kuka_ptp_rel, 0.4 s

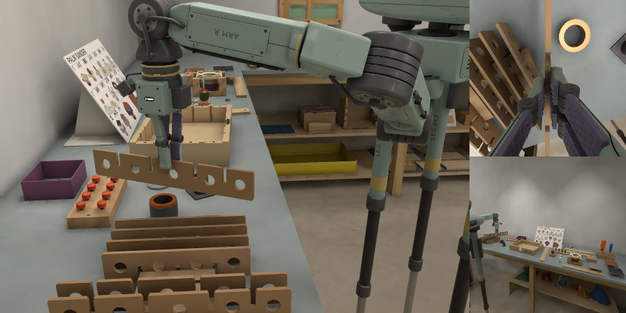R joints -34 116 83 83 65 100 2, 752 -106 158, 0 0 -100, -81 -58 0, 5. Torso joints 597. Base. Camera 1038 568 455, -50 -78 -38, -84 54 -1

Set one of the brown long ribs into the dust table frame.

PTP_REL {A1 8.58, A2 0.29, A3 -0.84, A4 2.51, A5 -0.64, A6 -0.24, A7 1.67}
GRIP(0.4)
